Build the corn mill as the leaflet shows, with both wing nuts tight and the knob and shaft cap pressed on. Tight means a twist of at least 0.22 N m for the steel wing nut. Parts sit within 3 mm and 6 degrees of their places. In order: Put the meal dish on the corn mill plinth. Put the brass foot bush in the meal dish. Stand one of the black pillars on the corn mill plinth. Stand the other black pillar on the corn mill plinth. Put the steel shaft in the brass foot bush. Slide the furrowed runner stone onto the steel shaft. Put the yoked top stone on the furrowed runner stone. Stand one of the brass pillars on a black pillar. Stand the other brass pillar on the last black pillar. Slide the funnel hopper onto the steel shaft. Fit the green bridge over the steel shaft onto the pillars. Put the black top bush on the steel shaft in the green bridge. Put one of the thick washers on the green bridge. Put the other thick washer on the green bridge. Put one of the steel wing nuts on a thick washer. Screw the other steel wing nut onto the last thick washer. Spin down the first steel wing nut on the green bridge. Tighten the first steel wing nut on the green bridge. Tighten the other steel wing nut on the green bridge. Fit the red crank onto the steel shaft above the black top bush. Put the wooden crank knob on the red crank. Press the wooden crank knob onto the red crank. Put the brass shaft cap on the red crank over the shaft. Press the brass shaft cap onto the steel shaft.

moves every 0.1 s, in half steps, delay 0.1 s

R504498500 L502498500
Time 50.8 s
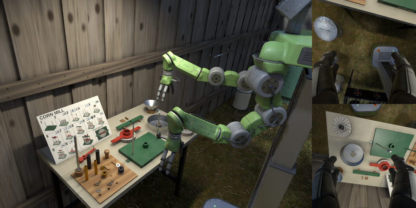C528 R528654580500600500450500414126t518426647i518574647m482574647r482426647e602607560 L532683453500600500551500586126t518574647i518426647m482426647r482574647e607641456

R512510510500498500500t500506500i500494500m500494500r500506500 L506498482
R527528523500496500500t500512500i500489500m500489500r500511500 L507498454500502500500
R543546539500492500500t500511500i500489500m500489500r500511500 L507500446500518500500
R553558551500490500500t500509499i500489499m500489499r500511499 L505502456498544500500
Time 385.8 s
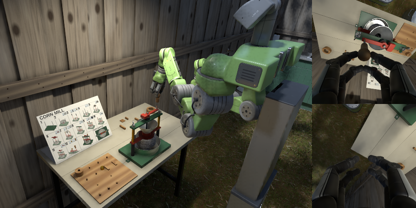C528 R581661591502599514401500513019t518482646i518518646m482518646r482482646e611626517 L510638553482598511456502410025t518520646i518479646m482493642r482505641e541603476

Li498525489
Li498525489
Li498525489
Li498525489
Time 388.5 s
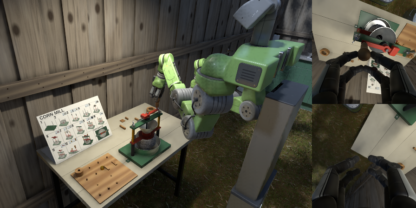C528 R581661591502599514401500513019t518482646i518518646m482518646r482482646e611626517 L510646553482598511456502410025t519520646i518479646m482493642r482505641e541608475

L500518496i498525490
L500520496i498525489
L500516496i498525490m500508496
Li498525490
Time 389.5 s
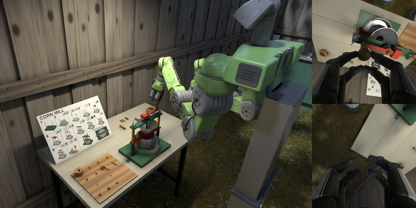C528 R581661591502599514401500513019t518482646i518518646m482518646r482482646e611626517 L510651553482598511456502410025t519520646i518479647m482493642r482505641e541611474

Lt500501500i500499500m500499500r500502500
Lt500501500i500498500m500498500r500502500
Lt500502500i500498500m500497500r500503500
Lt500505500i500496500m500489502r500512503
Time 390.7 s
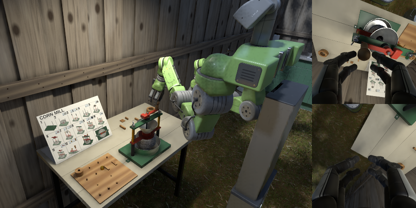C528 R581661591502599514401500513019t518482646i518518646m482518646r482482646e611626517 L510650553482598511456502410036t518526647i518474647m482475647r482525647e541610474

L500466496
L500476496
hold
hold
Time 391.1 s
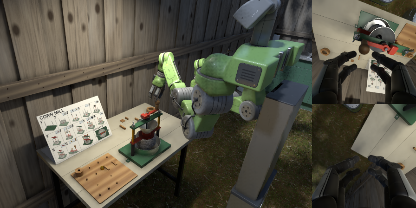C528 R581661591502599514401500513019t518482646i518518646m482518646r482482646e611626517 L510644553482598511456502410036t518526647i518474647m482474647r482525647e541606475

hold
Lt500495500i500506500m500506500r500495500
hold
Lt500495500i500506500r500495500
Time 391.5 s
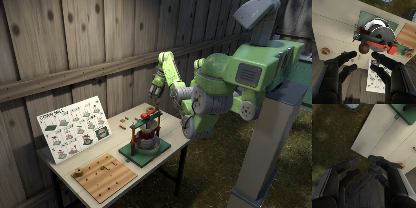C528 R581661591502599514401500513019t518482646i518518646m482518646r482482646e611626517 L510644553482598511456502410031t518523647i518477647m482477647r482523647e541606475

Lt500495500i500506500m500506500r500495500
Lt500495500i500506500m500506500r500495500
Lt500495500i500506500m500506500r500495500
Lt500495500i500506500m500506500r500494500
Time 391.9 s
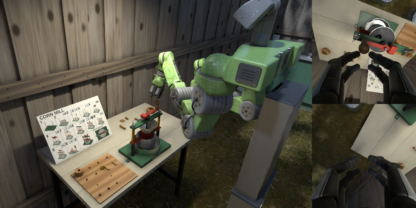C528 R581661591502599514401500513019t518482646i518518646m482518646r482482646e611626517 L510644553482598511456502410018t518517647i518484647m482484647r482517647e541606475

Lt500495500i500506500m500506500r500494500
Lt500495500i500506500m500506500r500494500
Lt500495500i500506499m500506499r500494499
Lt500495500i500506499m500506499r500494499
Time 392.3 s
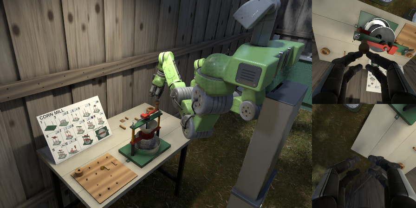C528 R581661591502599514401500513019t518482646i518518646m482518646r482482646e611626517 L510644553482598511456502410005t518511647i518490647m482490647r482511647e541606475

Lt500495500i500505500m500505500r500495500
Lt500495500i500503500r500496500
Lt500493497i500510495m500510495r500490496
Lt500490495i500516492m500515492r500485493
Lt500496498i500508497m500507497r500493497
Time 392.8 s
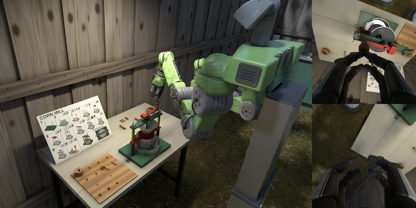C528 R581661591502599514401500513019t518482646i518518646m482518646r482482646e611626517 L510644553482598511456502410000t518506647i518495647m482495646r482506647e541606475

hold
Li500506498r500495498
L500504496m500506497
L500514496t500497498i500506497
L500520496
L500520498
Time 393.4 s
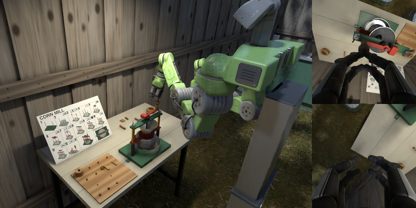C528 R581661591502599514401500513019t518482646i518518646m482518646r482482646e611626517 L510646553482598511456501410000t518507647i518495647m482494647r482507647e541607475

L500520496i500505498m500505498
L500526494
L498528494r500495497
Lt500497498i500503499
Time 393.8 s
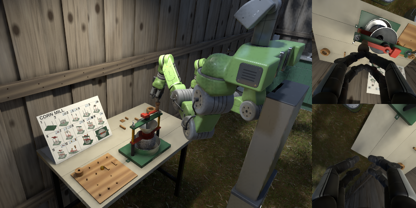C528 R582661591502599514401500513019t518482646i518518646m482518646r482482646e611626517 L511648553482598512456503410000t518508647i518496645m482494647r482507647e541609474

Lr500496498
Lt500487493i500516492m500518489r500482490
Lt500477488i500529483m500531479r500469480
Lt500473483i500536476m500537472r500463473
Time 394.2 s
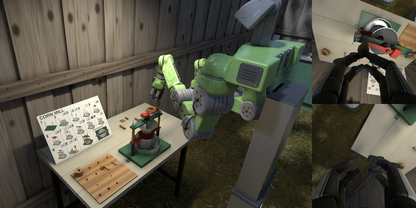C528 R582661591502599514401500513019t518482646i518518646m482518646r482482646e611626517 L511648553483598512456503410000t518506645i518496644m482496645r482506646e541609474

Lt500474484m500536474
L498514494t500478487i500531480m500532478r500468478
L498500494t500495496i500511494m500512492r500488492
L498490494t500515501i500486502m500486500r500512500
L498480496t500520501i500477502m500477501r500521501
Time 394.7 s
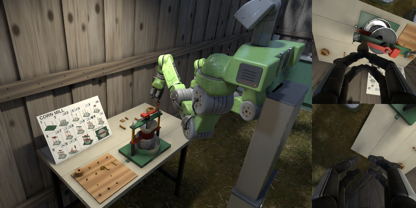C528 R581661591502599514401500513019t518482646i518518646m482518646r482482646e611626517 L510648553482598511456502410000t518507645i518496644m482495645r482506645e541608475

L502478496t500518502i500477503
Li500484502
Li500494501
hold
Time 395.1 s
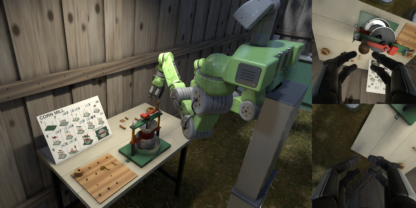C528 R581661591502599514401500513019t518482646i518518646m482518646r482482646e611626517 L510645553482598511456502410036t518526647i518474646m482474646r482525646e541607475

Lt500501500
hold
L498506496
L500520496
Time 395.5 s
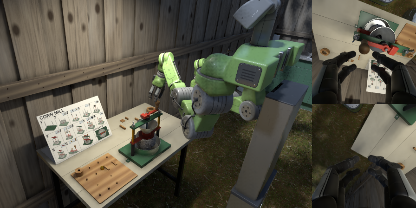C528 R581661591502599514401500513019t518482646i518518646m482518646r482482646e611626517 L510645553482598511456502410038t518527647i518473647m482473646r482526646e541607475

L502530496
L502532496
L500524496
hold
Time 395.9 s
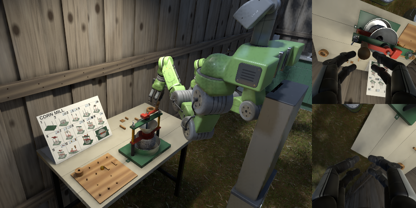C528 R581661591502599514401500513019t518482646i518518646m482518646r482482646e611626517 L510651553482598510456501410038t518527647i518473647m482473646r482526646e541610474

hold
hold
L504500496t500494500i500505500m500505500r500496500
L506500494m500509500
Lt500494500i500505500m500504500r500496500
